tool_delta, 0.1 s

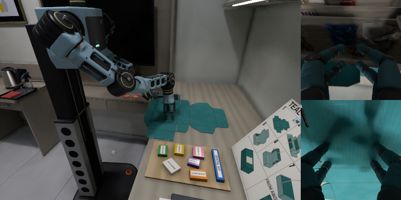R 107 520 819, 12 99 -3, 23 0 97, 80, tips 19 -48 131, 19 48 131, -19 48 131, -19 -48 131. L -15 524 1053, 47 85 -22, 26 11 96, 19, tips 19 18 131, 19 -17 131, -19 -18 131, -19 18 131. Base. Camera 1389, -1 46 89, 100 2 0

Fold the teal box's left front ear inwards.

R502499509501499500509t500499500i500508500m500500500r500500500 L500500502500500500501t500500500i500500500m500501500r500500500 B500500500
